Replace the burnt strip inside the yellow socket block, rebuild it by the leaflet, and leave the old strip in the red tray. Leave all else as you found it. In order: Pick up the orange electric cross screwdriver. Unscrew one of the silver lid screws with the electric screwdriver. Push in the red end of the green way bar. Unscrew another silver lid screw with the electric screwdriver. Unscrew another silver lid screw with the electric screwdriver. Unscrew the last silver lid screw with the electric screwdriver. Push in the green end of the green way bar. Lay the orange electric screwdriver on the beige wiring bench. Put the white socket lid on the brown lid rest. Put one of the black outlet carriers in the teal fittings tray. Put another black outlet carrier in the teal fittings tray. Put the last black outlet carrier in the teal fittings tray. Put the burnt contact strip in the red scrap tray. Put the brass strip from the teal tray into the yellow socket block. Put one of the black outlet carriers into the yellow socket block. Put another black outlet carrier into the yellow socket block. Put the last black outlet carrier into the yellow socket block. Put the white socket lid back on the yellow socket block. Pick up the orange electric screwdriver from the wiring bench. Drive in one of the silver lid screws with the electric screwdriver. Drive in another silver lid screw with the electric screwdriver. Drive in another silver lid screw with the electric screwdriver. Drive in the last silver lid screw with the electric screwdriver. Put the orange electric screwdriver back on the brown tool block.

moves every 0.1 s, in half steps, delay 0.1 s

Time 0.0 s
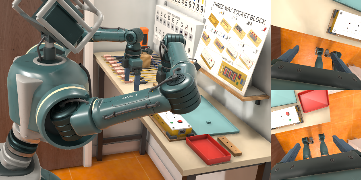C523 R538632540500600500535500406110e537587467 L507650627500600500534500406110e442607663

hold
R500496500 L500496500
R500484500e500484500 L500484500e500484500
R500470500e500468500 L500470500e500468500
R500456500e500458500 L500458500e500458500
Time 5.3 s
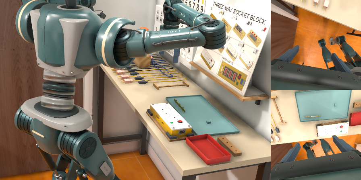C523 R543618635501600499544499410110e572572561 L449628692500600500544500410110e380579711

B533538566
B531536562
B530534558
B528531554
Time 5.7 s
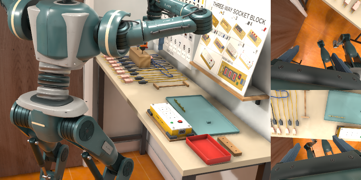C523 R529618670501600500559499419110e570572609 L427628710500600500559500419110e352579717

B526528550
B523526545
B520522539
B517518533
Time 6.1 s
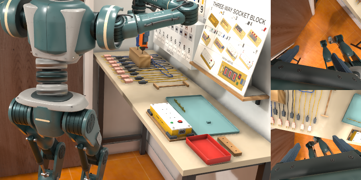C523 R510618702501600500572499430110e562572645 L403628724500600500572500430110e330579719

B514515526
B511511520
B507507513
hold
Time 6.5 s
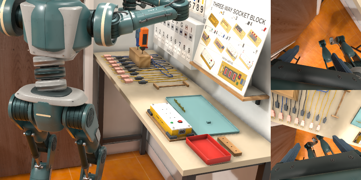C523 R500618714501600500577499436110e555572663 L391628729500600500577499436110e318579718

hold
hold
hold
hold
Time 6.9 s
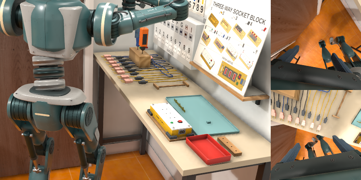C523 R500618715501600500577499436110e555572665 L391628729500600500577500436110e317579718

R505500515500514500460
R511500529500528500460
R512500539500534500460
R514500543500538500468
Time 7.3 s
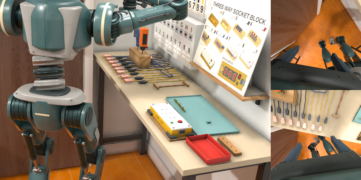C523 R501618719501600500568499426093e554572667 L391628729500600500577500436110e317579718

R514500543500538500500
R514500541500538500500
R514500541500538500500
R513500542500536500500
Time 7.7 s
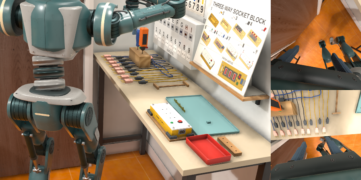C523 R504618727501600499547499412065e552571671 L391628729500600500577500436110e317579718

R514500541501536499500e488488519
R514500541501538499500
R514498541501536501500
R513500542501536501500
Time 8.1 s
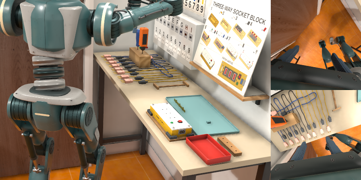C523 R507618737501600499517499401065e549569676 L391628729500600500577500436110e317579718

R513500542500536500500
R514500541500538500500
R514500541501538499500
R514500541501538499500
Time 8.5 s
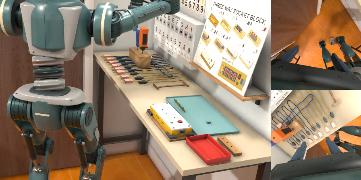C523 R510618746500600499488499401065e547569681 L391628729500600500577500436110e317579718

R513500542500536500500
R513500542500536500500
R514500541500536500500
R514500541500536500500
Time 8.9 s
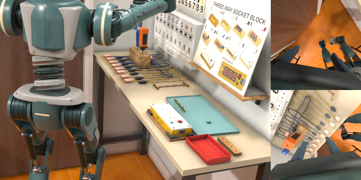C523 R513618754500600499464499407065e543568687 L391628729500600500577500436110e317579718

R514500541503536500500
R514500541503538500500
R514500541500538500500
R511500541500536500500e470494529
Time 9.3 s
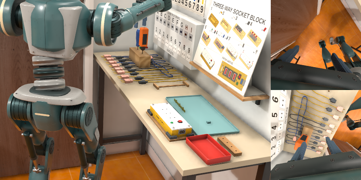C523 R516618764500600499436499423065e538568692 L391628729500600500577500436110e317579718

R511500541501536499500
R514498541501536499500
R514500541500536500500
R513500542501538501500
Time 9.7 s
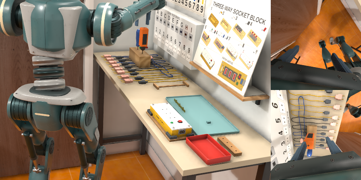C523 R519618773500600499418499443065e531568699 L391628729500600500577500436110e317579718

R513500542501536501500
R514498538501534499500
R508500524501522499500
hold
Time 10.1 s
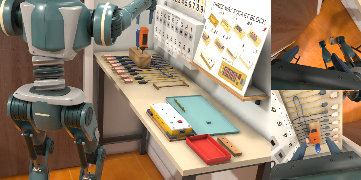C523 R522618782499600499406499467065e521570707 L391628729500600500577500436110e317579718

R501500501
hold
hold
hold
hold
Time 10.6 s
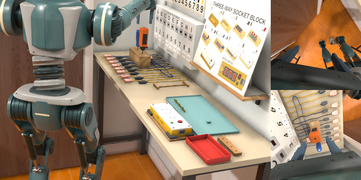C523 R522618782499600500405499468065e520570708 L391628729500600500577500436110e317579718

R500514503499500499500
R502534507499502499488
R502558507
R503572503
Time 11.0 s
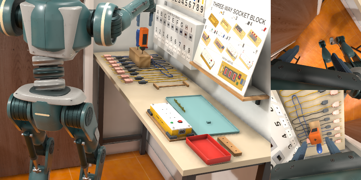C523 R522623783500600499405499469058e519572709 L391628729500600500577500436110e317579718

R503576500
R500570500
R499556501
R500536500
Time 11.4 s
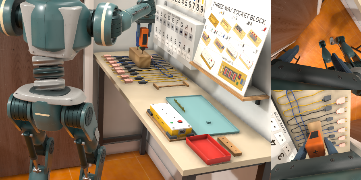C523 R522639783500600499405499469053e521579709 L391628729500600500577500436110e317579718

R500518500
hold
hold
R500500500499500501475
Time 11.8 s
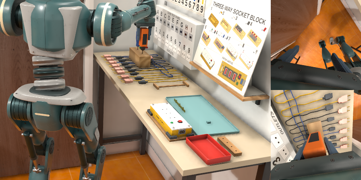C523 R523642783500600499405499469053e521582709 L391628729500600500577500436110e317579718

hold
hold
hold
hold
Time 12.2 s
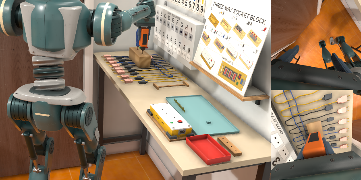C523 R523642783499600498405499469042e521582709 L391628729500600500577500436110e317579718

hold
hold
hold
R501500499
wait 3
R501482499
R501458499
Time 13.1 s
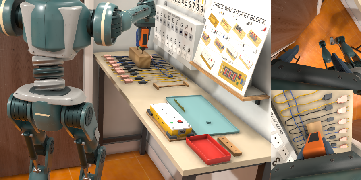C523 R523642783499600499405499469042e521582709 L391628729500600500577500436110e317579718

R500428500
R500410500
R497410500501498499500
R496424496500496500500
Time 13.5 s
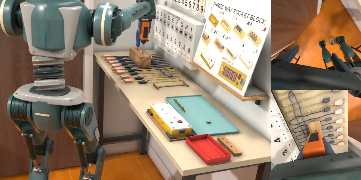C523 R523629783499600498405499469042e520576709 L391628729500600500577500436110e317579718

R495452485500486500500
R491476472500476500500
R489490462500468500500
R487496458500464500500
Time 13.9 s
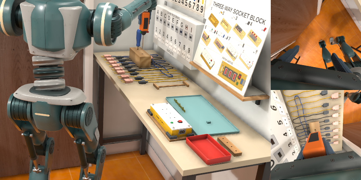C523 R522618780500600499409499459042e523570706 L391628729500600500577500436110e317579718

R487498458500462500500e540486469
R485500458497462500500
R485498458499462501500
R486498457500462500500
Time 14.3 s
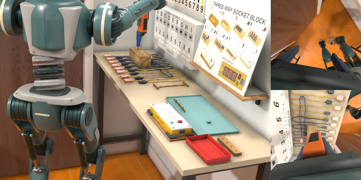C523 R519618771500600499424499435042e532568698 L391628729500600500577500436110e317579718

R487498458500464500500
R486498457500464500500
R486498457500462500500
R487498458499462499500
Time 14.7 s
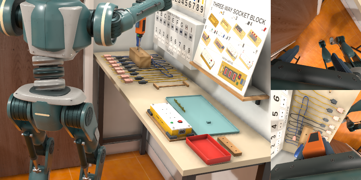C523 R516618762500600499445500416042e539568691 L391628729500600500577500436110e317579718

R486498459497462500500
R485498458499462501500
R485498458500462500500
R486498457500462500500
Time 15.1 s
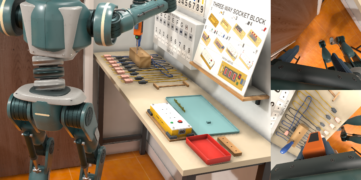C523 R512618753501600499472499404042e544568685 L391628729500600500577500436110e317579718

R487498458500464500500
R487498458500464500500e515498476
R486498457499462501500e512498478
R485498458499462501500e513502477
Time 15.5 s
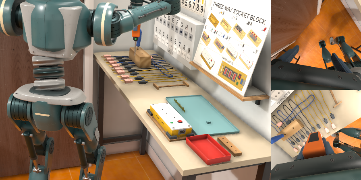C523 R510618743501600500500500400042e547569680 L391628729500600500577500436110e317579718

R485498458500462500500e512504478
R485498458499462499500e512502478
R486498457499462499500
R487498458500462500500
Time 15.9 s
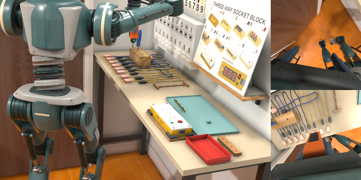C523 R506618734501600500529499404042e550569675 L391628729500600500577500436110e317579718

R487500458500464500500
R486498457500464500500
R485498458500462500500
R486498459499462501500
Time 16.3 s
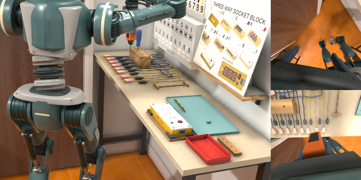C523 R503618725501600500555499416042e553571670 L391628729500600500577500436110e317579718

R488498461499466501500
R489498468500470500500
R492498479499482499500
R497498492499492499500
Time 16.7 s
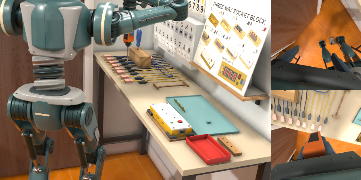C523 R500618716501600500575500433042e554572666 L391628729500600500577500436110e317579718

hold
hold
R499498499
hold
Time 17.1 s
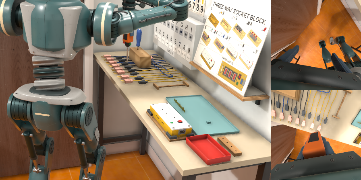C523 R500618715501600500577499436042e554572666 L391628729500600500577500436110e317579718

hold
hold
B499499498
B498496493
B496493486
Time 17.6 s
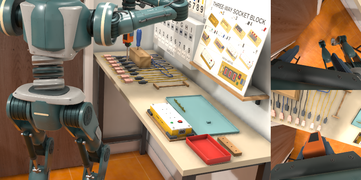C523 R500618715501600500577499436042e555572666 L391628729500600500577500436110e317579718

B493489479
B490485472
R501498499 B488481465
B486478458
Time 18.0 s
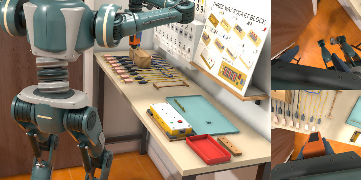C523 R510618705501600500572499430042e560572654 L402628727500600500572500431110e326579720

B484475452
B483473447
B481471443
B479469439
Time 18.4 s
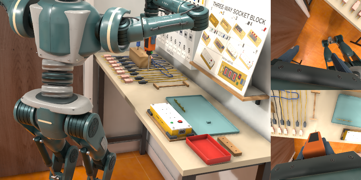C523 R529618682501600500561499420042e570572626 L426628719500600500561500421110e348579725

B477466435
B477465433
B476465431
B475464428
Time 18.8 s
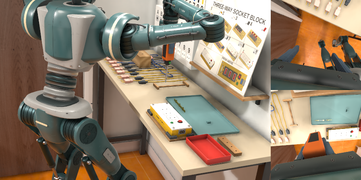C523 R548618647501600499543499410042e576572585 L454628705500600500544500410110e378579726

B475463428
B476463429
B476464430
B476466432
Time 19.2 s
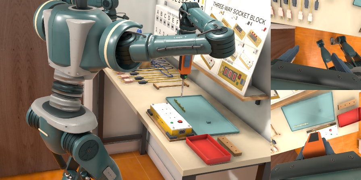C523 R560618606501600499523499403042e574572539 L481628682500600500523500403110e411579720

B477467434
B479468437
B480470441
B482472445
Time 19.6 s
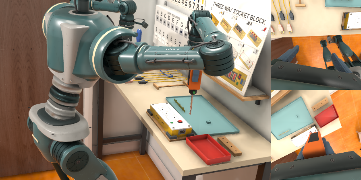C523 R563618567501600499503499400042e563572498 L500628658500600500503500400110e440579708

B484474451
B486477456
B487480462
B490484469
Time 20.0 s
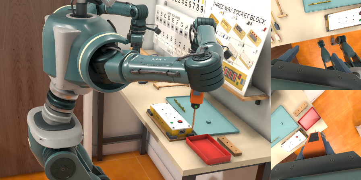C523 R560618538501600499488499401042e550572469 L512628637500600500489500401110e460579695

B492488476
B495491483
B497495490
hold
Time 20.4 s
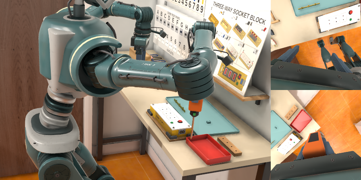C523 R557618526501600499482499402042e541572455 L515628628500600500483500402110e469579687

hold
hold
hold
hold
